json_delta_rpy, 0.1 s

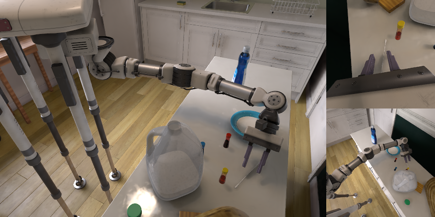R 694 -539 45, -48 -52 -71, -73 68 -1, 34. Camera 335 -873 623, 15 76 -63, 98 -21 -1

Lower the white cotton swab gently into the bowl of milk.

{"arm": {"position": {"x": 0.2, "y": 0.3, "z": -5.6}, "rotation": {"roll": 0.0, "pitch": 0.0, "yaw": -0.4}, "grip": 0.22}}
